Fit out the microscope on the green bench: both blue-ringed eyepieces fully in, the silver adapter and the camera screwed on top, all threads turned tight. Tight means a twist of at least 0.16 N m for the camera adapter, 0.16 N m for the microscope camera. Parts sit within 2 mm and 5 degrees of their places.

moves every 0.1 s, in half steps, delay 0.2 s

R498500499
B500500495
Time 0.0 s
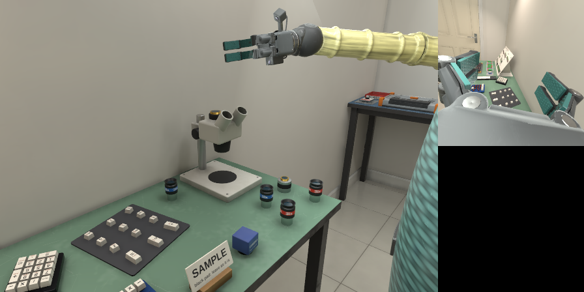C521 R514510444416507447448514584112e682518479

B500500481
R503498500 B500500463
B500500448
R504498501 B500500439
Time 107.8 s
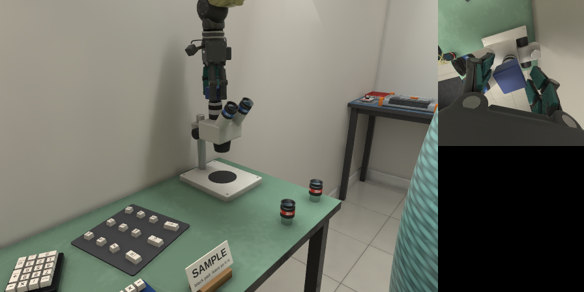C521 R499541478500600500463500593072e585433412

R500500500500382500500e550524570
R499498497500382500500
R500500500500380500500e545536571
R500500500501382498500
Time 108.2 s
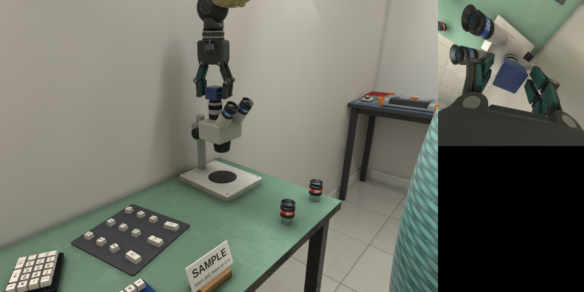C521 R499541478500600500404500529072e597437427

R500500500501382498500e537542565
R498500499501382498500
R500502500500382500500
R500502500500384500500e529546552
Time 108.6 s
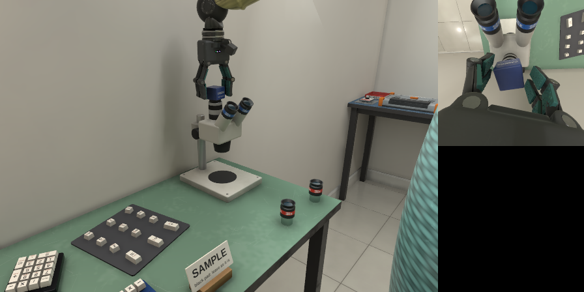C521 R499541478500600500417500444072e606445441

R501500498500386500500
R500500500501386498500e520546544
R498500499501388498500
R498500499500390500500e514544537
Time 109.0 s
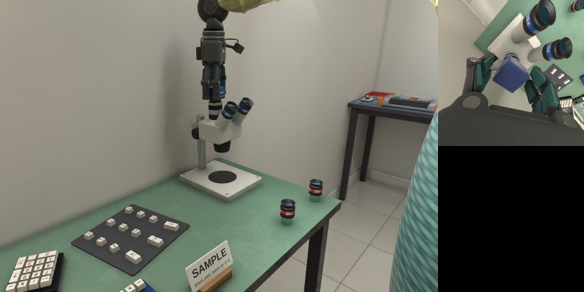C521 R499541479500600500490500400072e612454452

R501500498500396500500
R503500499500408500500e511536529
R499500497501426498468
R498500499500460500500
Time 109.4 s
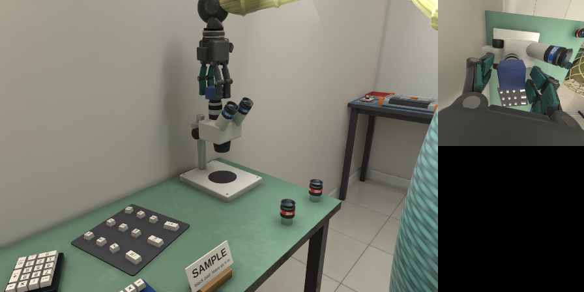C521 R499541479500600500558500419072e616463460

R498500499500488500500
hold
hold
hold
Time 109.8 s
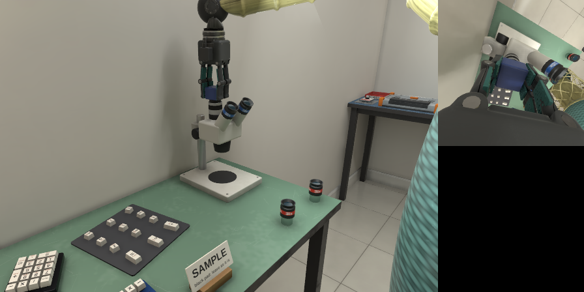C521 R499541478500600500582500443044e617467462

R497500501502514501495
R497500501500556500500e495482487
R497500501500594500500
R497500501500610500500e490460469
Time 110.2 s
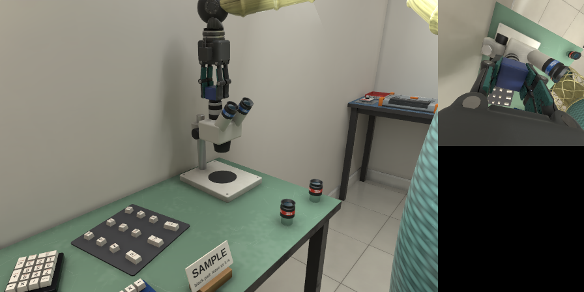C521 R499541478500600500577500436044e616466462

R498500499500612500500
R498500499500614500500e486458463
R498500499500614500500
R498500499499614502500e480458456
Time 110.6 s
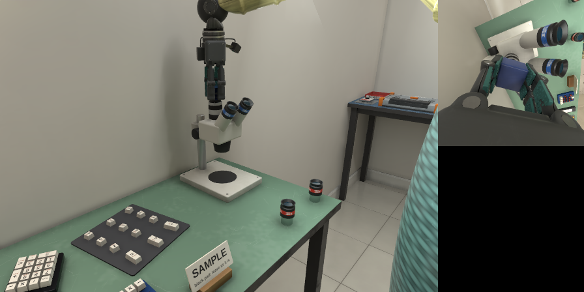C521 R499541478500600500508500400044e614458456

R498500499499614502500
R499500497499616502500e474458451
R499500497500618500500
R497502497500618500500e466460443
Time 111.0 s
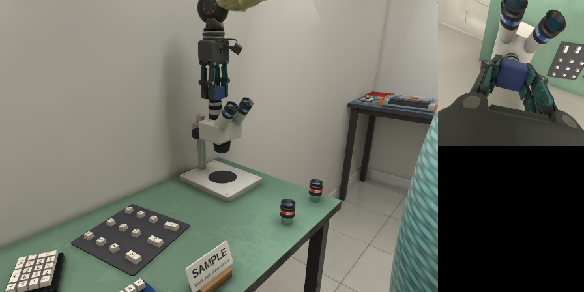C521 R499541479500600500429500429044e609449447

R497502497500620500500
R497502497499620502500
R497502497499618502500e457468435
R497502497500620500500
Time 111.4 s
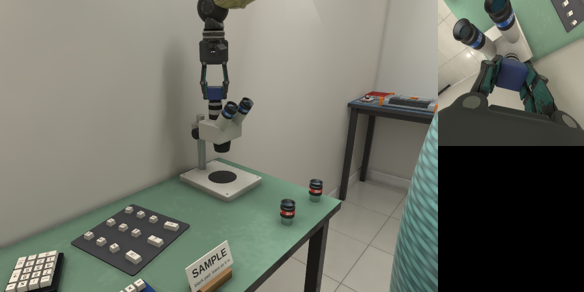C521 R499541479500600500401500511044e602441434

R497502497500620500500e449478429
R495502496502618501500
R495502498502620501500e444488429
R495502498500618500500
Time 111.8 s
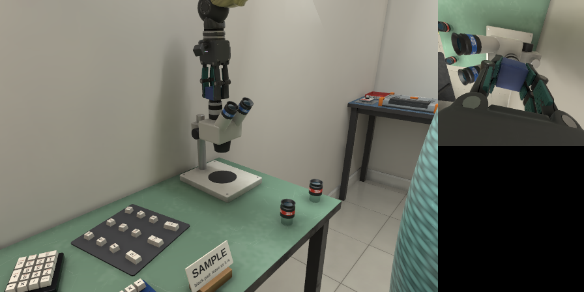C521 R500541479500600500447501585044e592434420

R495504498500614500500
R495502498502580501500
R496502500502536501500
R496502500
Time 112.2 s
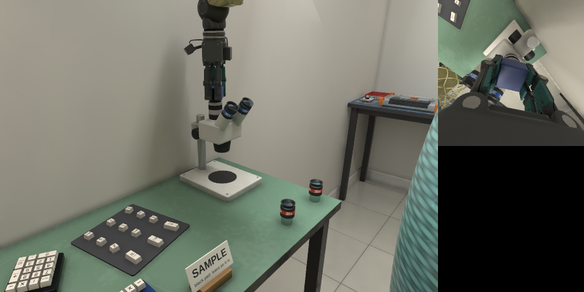C521 R500541478500600499527500596044e580433405

hold
R496502500500502500520
hold
hold
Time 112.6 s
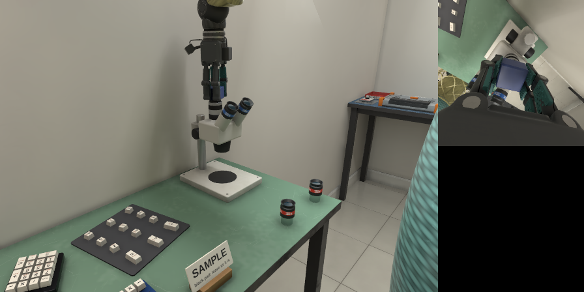C521 R500541478500600500534500594044e577433402

hold
hold
hold
hold
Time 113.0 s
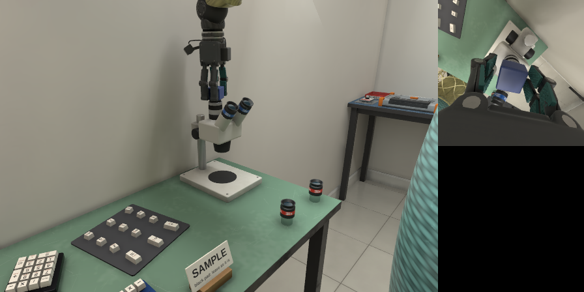C521 R499541478500600500535500594064e577433402

R501492498
R501478498502500501500
R500450500505494504500e524480491
R502428496509484509500e544468485
R517428486519470517500
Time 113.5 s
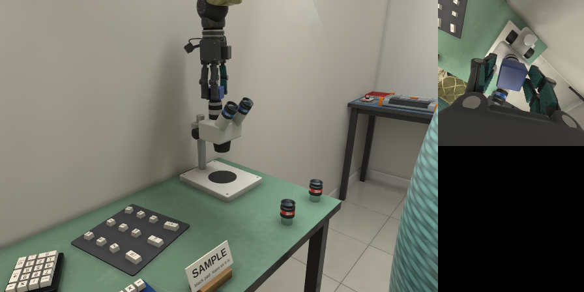C521 R499539478500600500535500594064e577432401

R532444473527458523500
R540456463532452525500
R540468463534454522500
R536476468528464515500
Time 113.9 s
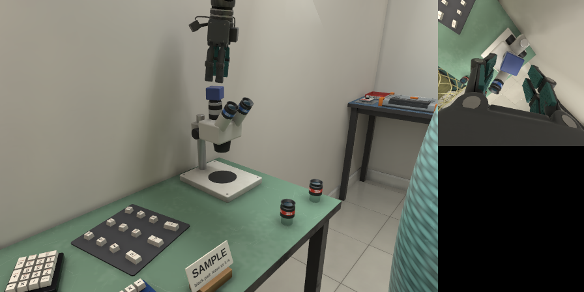C521 R502525476487598512515490598064e592422394

R529484474520476509500
R519492482511486505500
R510496492505494502500
hold
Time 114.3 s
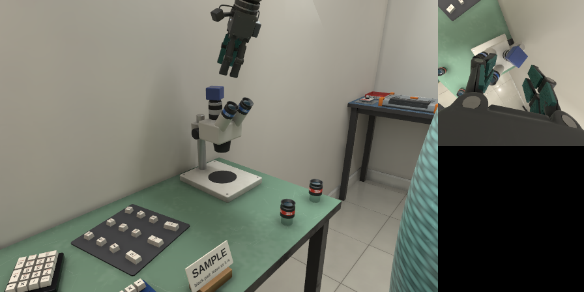C521 R510520469470592527491469595064e610414385

hold
hold
R501500498
hold
hold
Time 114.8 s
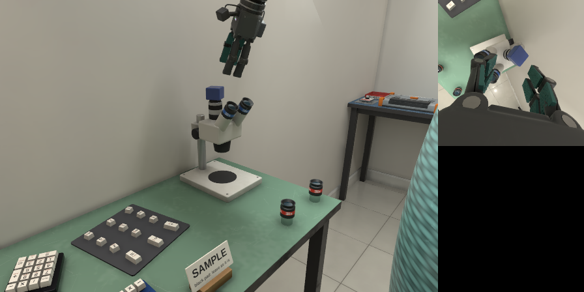C521 R511520468468591528489467594064e613413384

hold
hold
hold
hold
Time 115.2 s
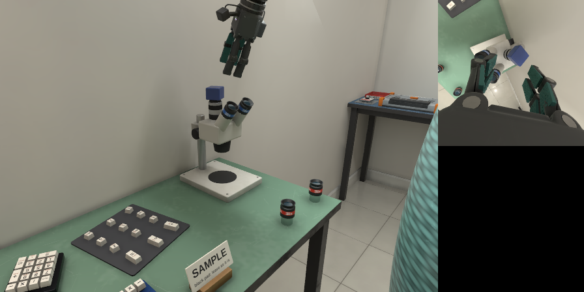C521 R512520467468591528489467594064e613413384

hold
hold
hold
hold
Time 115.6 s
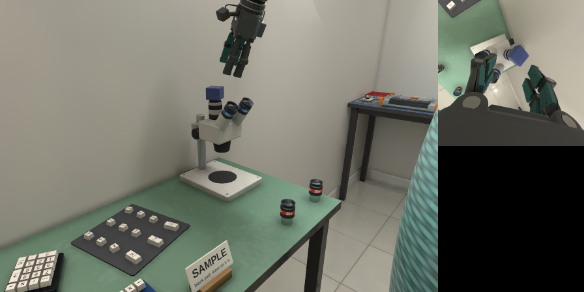C521 R512520467468591528489467594064e613413384

done
